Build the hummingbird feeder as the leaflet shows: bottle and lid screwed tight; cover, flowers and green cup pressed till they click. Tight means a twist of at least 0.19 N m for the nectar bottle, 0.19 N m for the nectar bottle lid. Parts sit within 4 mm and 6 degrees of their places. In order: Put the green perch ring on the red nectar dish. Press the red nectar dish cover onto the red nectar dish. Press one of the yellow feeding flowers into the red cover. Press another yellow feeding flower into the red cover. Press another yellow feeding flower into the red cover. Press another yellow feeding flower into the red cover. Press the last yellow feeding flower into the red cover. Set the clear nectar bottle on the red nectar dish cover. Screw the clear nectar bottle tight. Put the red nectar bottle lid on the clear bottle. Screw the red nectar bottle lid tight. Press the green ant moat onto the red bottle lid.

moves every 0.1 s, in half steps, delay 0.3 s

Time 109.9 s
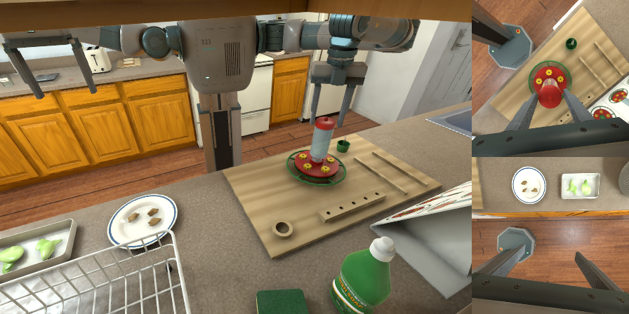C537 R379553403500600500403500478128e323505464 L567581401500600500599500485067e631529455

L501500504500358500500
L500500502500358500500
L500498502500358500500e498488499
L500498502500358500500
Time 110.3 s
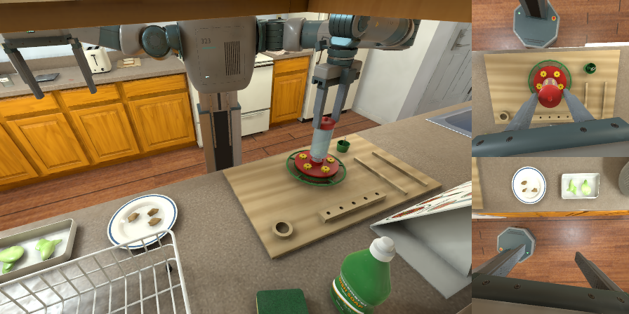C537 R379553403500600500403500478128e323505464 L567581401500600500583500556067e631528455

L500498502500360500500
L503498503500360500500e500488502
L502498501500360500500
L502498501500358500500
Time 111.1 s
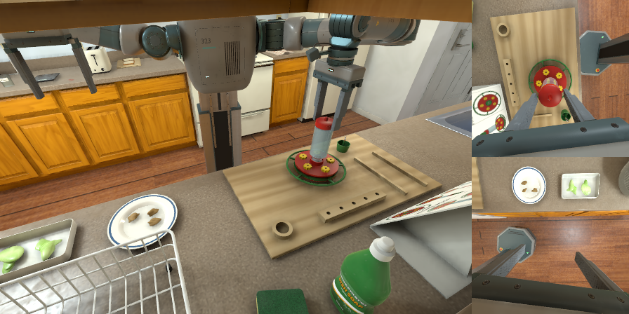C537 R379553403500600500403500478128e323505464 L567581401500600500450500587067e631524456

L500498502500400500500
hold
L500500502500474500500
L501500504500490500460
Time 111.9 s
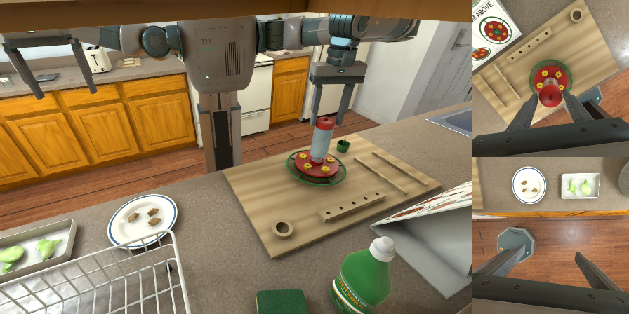C537 R379553403500600500403500478128e323505464 L567581401501600500400501504056e631522456

L503506503500514500490
L501512504500534500500
L501514504500566500500
L503514503500596500500
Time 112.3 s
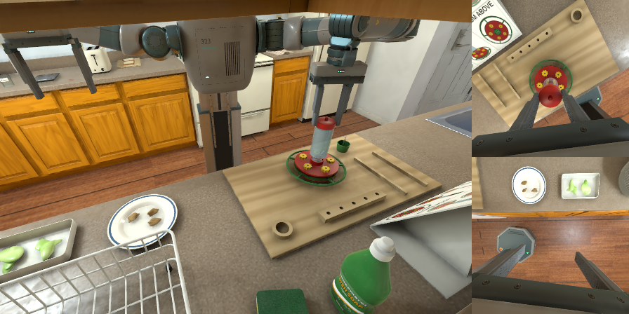C537 R379553403500600500403500478128e323505464 L567581401500600500400500504056e631522456

L503514503500618502500e500514498
L503514503500630502500e500514498
L503514503502634500500e499514496
L503514503502634500500e499516496
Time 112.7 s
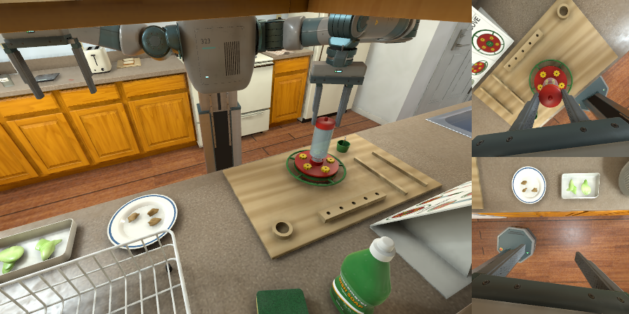C537 R379553403500600500403500478128e323505464 L567581401501600500405501530056e631523456

L503514503502634500500e499516496
L503514503502636500500e499516496
L503514503502636500500e499516496
L503514503502636500500e499514496
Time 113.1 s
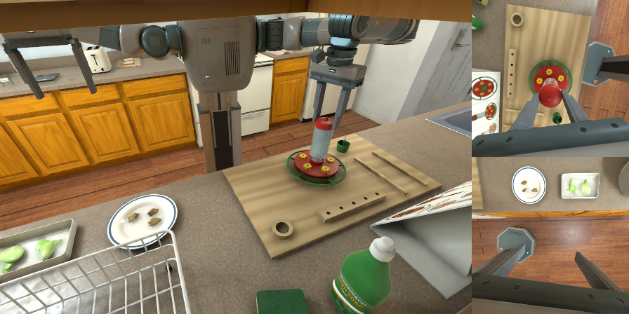C537 R379553403500600500403500478128e323505464 L567581401500600499445501583056e631524456

L503514503502636500500
L503514503502636500500
L503514503502636500500
L503514505502632500500
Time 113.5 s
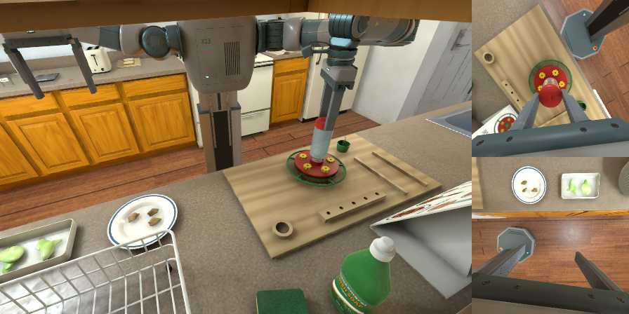C537 R379553403500600500403500478128e323505464 L567581401500600499512501599056e631525456

L503514505502610500500
L503514505502586500500
L503514505502566500500e500508498
L503512505502556500500e500506498
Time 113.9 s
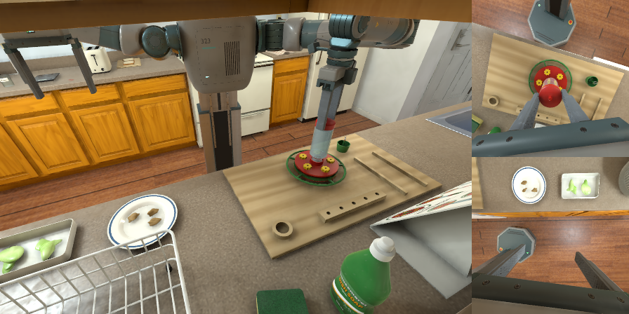C537 R379553403500600500403500478128e323505464 L567581401500600499568500574056e631527455

L503512505502554500500e500506498
L503512505501552498500e500504498
L503512505501552498500
L503512503500550498500
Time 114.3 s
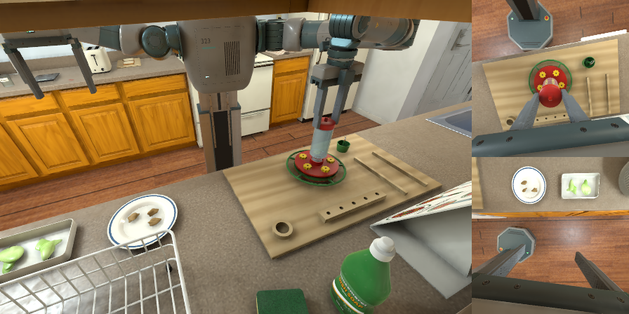C537 R379553403500600500403500478128e323505464 L567582401500600500595500532056e631528455

L503512503500538500500
hold
hold
hold
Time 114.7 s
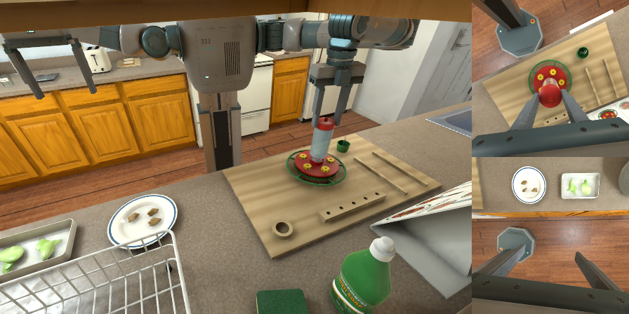C537 R379553403500600500403500478128e323505464 L567582401500600500600500507056e631528455

hold
hold
L503504503502502500500
L503500503502500500514
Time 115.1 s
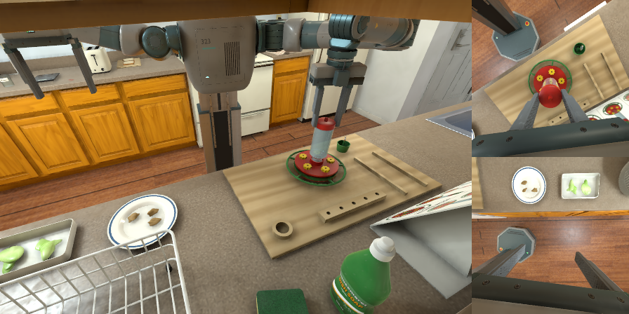C537 R379553403500600500403500478128e323505464 L567582401500600499600500498056e631528455

L503498503
hold
hold
L499496506
L499498521
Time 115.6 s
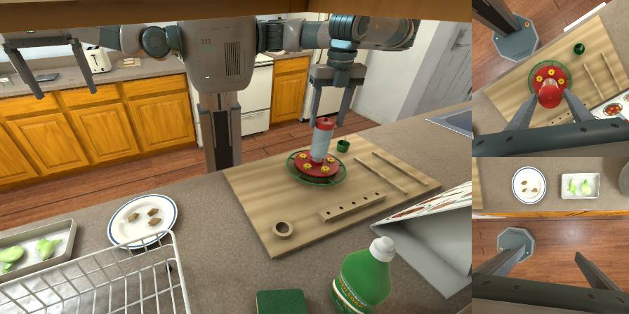C537 R379553403500600500403500478128e323505464 L567582401500600500600500498070e631528455

L499500539
L500500568
L504502594500502500497
L521512612
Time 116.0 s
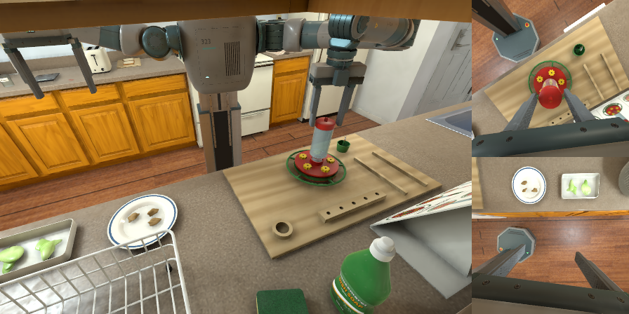C537 R379553403500600500403500478128e323505464 L567582402500600500600500498070e631528455

L542526615500504500500
L571546596
L595560569500504500500e554532627
L612570547502504500500e548530628
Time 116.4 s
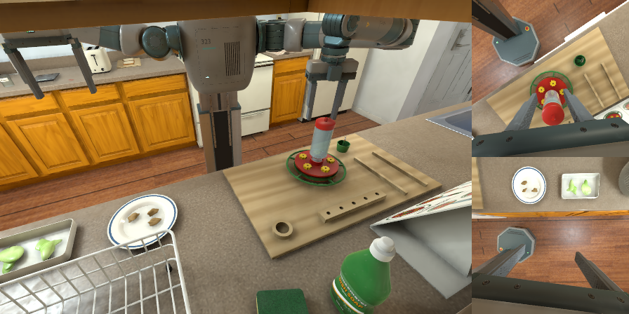C537 R379553403500600500403500478128e323505464 L568583415501600499600499497067e635529462

L620572535502506500500
L614572530
L605566524500504500500
L588560522500504500500
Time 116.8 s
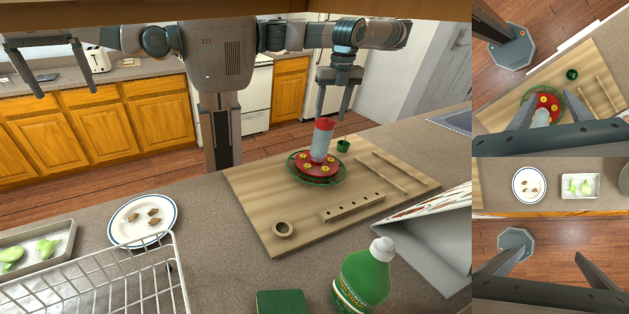C537 R379553403500600500403500478128e323505464 L581592426500600499600500495067e643533480

L570552516
L548544511
L529536507500502498500
L514524505
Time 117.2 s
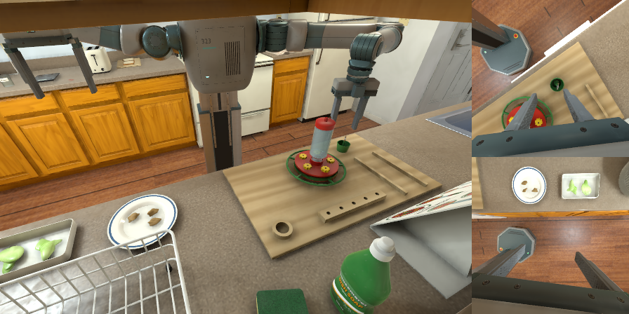C537 R379553403500600500403500478128e323505464 L597602429500600500600500492067e647537497

hold
hold
hold
hold
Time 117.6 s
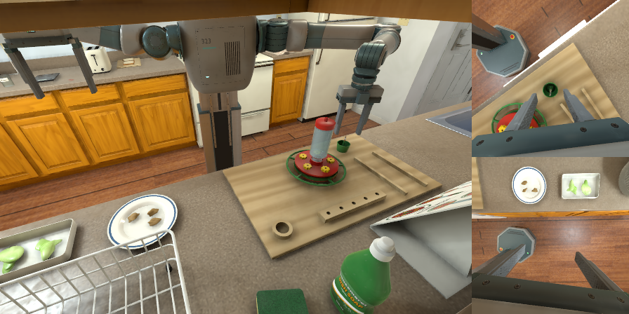C537 R379553403500600500403500478128e323505464 L602608430500600500600500491067e647538502

hold
hold
L498498500
hold
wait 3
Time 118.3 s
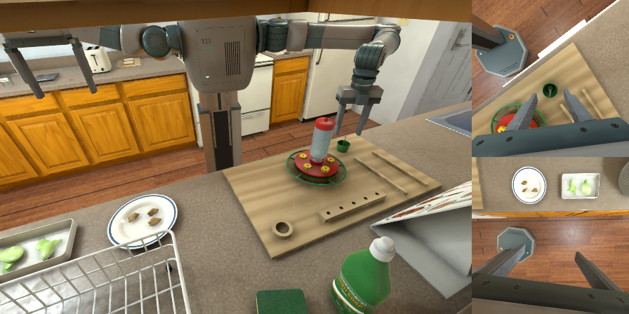C537 R379553403500600500403500478128e323505464 L602608430501600500600499491067e647539502

L500512502
L500524502
L501544504
L501556504498500500500
L501560504
L500556502
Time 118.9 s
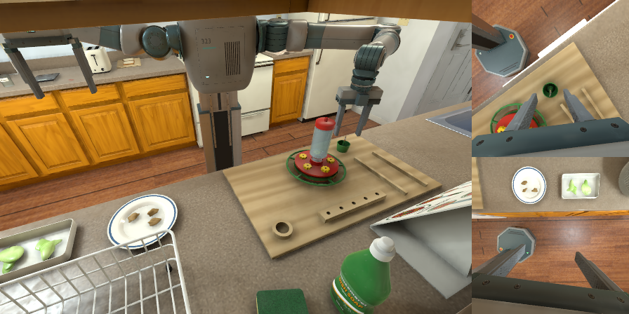C537 R379553403500600500403500478128e323505464 L602609430501600500600499491067e647539501

L500546502
L499534502
L499520502
hold
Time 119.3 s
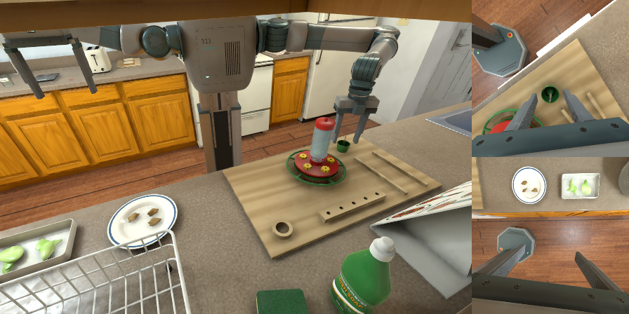C537 R379553403500600500403500478128e323505464 L602618430500600500600500491067e647542502

hold
L500500502500500500460
L500500502500500500460
L500498502500500500460
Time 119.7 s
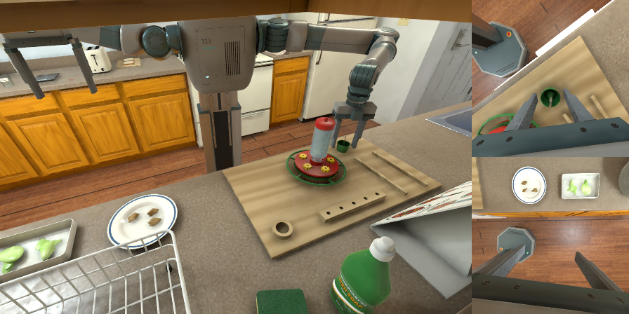C537 R379553403500600500403500478128e323505464 L602622430500600500600500491067e647543501

L500498502500500500490
L500498502500500500490
L500498502500500500490
hold
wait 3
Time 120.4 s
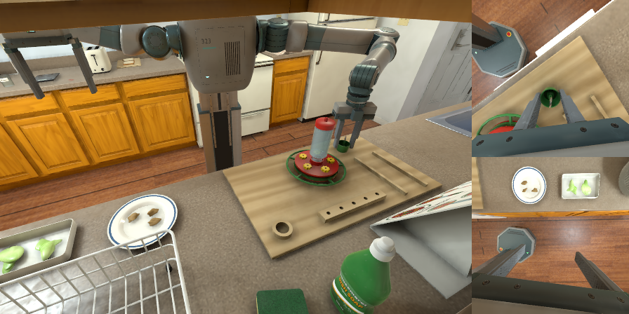C537 R379553403500600500403500478128e323505464 L602622430500600500600500491047e647543501

L500482502
L498462500500498502500
L493432496500482502500
L483406488500462500500e498472476
L467388475500428500500e495468454
L452378462500398500500e492462432
L439376453502378500500
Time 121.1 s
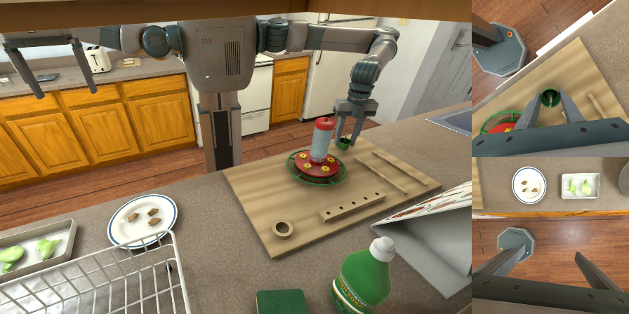C537 R379553403500600500403500478128e323505464 L602618430500600500600500493047e647542502

L434376448502368500500
L431376445502362500500
L431376445500360500500
L429378445500360500500e462442396
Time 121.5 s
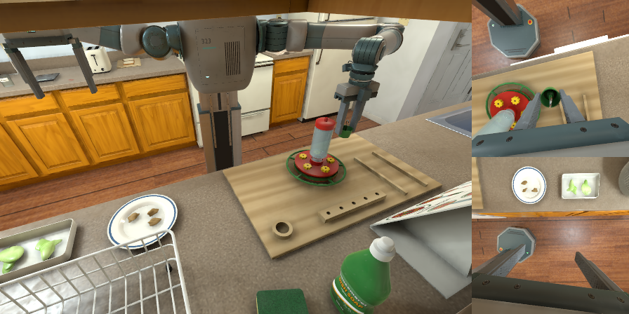C537 R379553403500600500403500478128e323505464 L596601425500600499593500537047e646537494

L427384444500360500500e456436397
L424402440500360500500e451436399
L421426437500362500500e448440404
L426454440500372500500e447458410
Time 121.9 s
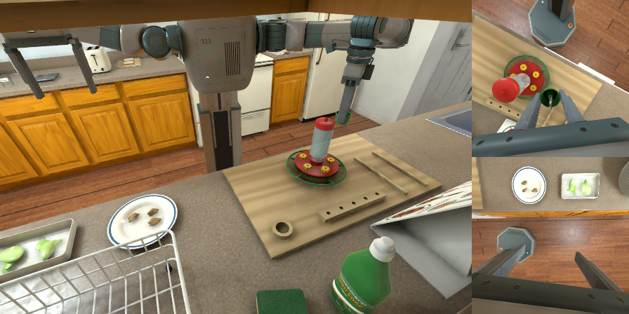C537 R379553403500600500403500478128e323505464 L585582416500600500544500590047e642530478

L434478448500386500500e453468425
L450498463498418500500
L467508475498448500500
L483510488
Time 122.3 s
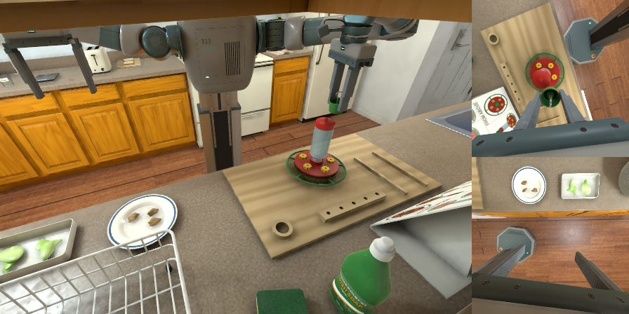C537 R379553403500600500403500478128e323505464 L574569406500600500474500596047e634520462

hold
hold
hold
hold
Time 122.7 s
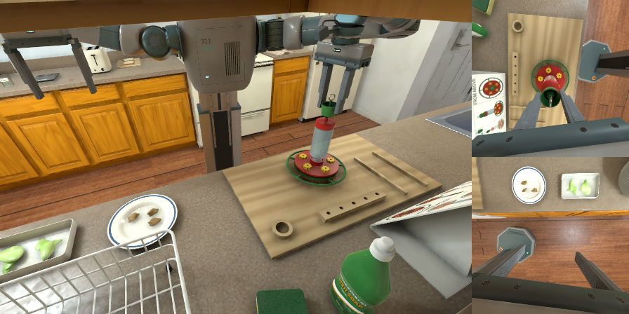C537 R379553403500600500403500478128e323505464 L567569401500600500442500581047e630518455

hold
L501502504
L501504504
L501508504
L501510504
L501512504
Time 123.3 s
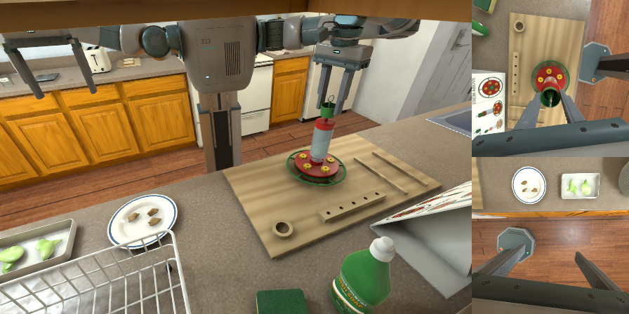C537 R379553403500600500403500478128e323505464 L566570400500600500440500580047e630519455

L502514501
L502514501
L502514501
L500514502
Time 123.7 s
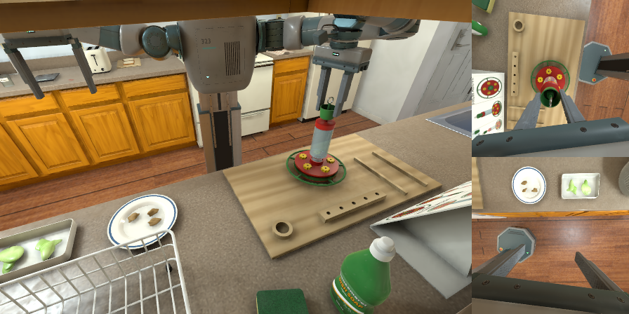C537 R379553403500600500403500478128e323505464 L566572401500600500440500580047e630520455

L501516504
L500516502
L500518502
L500522502
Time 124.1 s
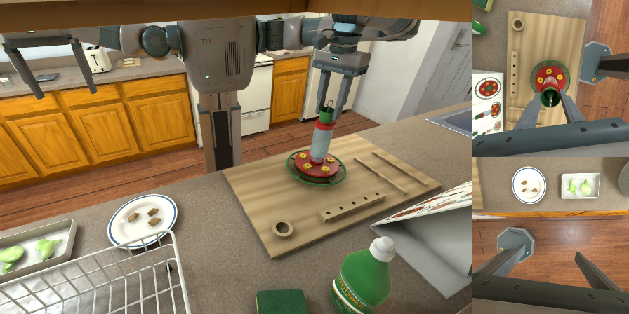C537 R379553403500600500403500478128e323505464 L567574401500600500440500580047e630521455

L500528502
L502530501
L502500501
hold
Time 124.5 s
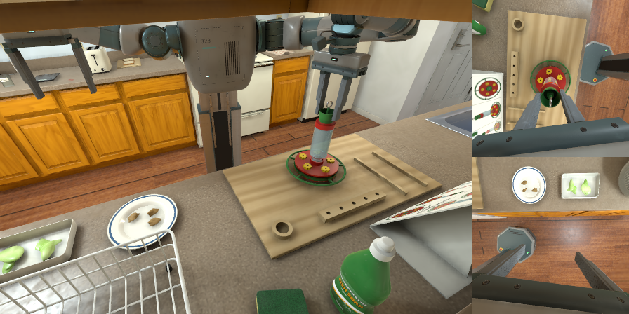C537 R379553403500600500403500478128e323505464 L566575401500600500440500580047e630521455

hold
hold
hold
hold
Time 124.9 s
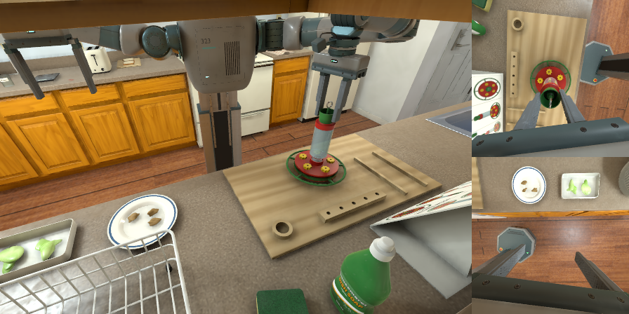C537 R379553403500600500403500478128e323505464 L566575400500600499440500580047e630522455

L501496506500500500515
L501494506
L509490512
L520482522
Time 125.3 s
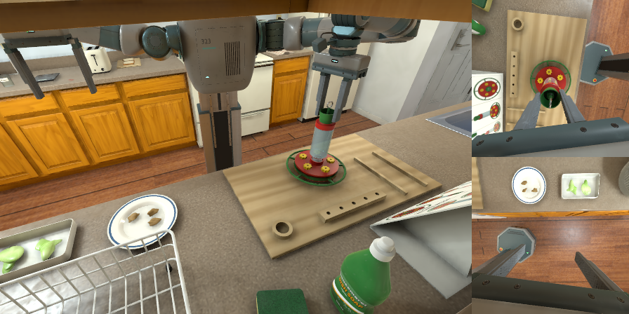C537 R379553403500600500403500478128e323505464 L567575400500600500440500580047e630522455

L538470536
L554456551
L569446565
L580438573
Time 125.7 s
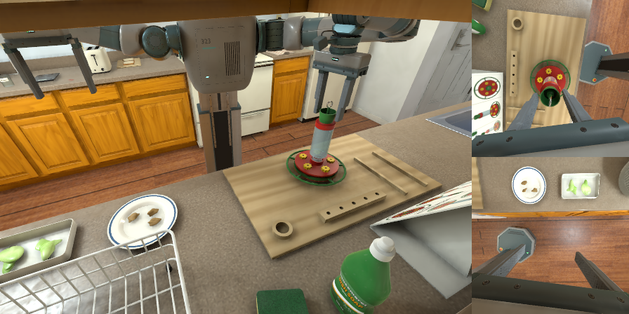C537 R379553403500600500403500478128e323505464 L567574401500600500440500580062e631521456

L588436575
L593438570
L597450553e531492585
L595464535
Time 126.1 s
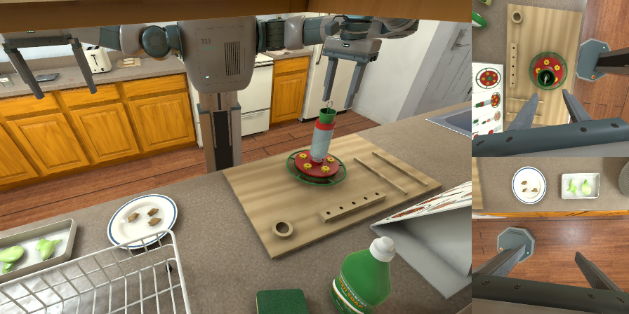C537 R379553403500600500403500478128e323505464 L576567410500600499440500580062e637520467

L588478516
L575490504
L559496498
L544498495
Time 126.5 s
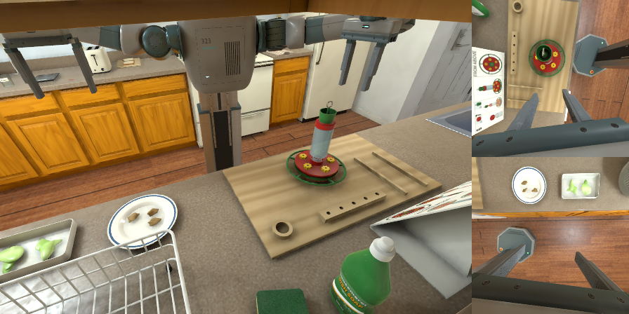C537 R379553403500600500403500478128e323505464 L591558419499600499440500580062e642518481

hold
L515498501
hold
hold
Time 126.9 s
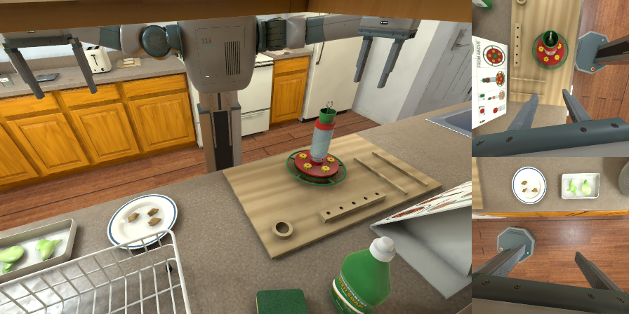C537 R379553403500600500403500478128e323505464 L601557419499600500440500580062e644520486

hold
hold
hold
hold
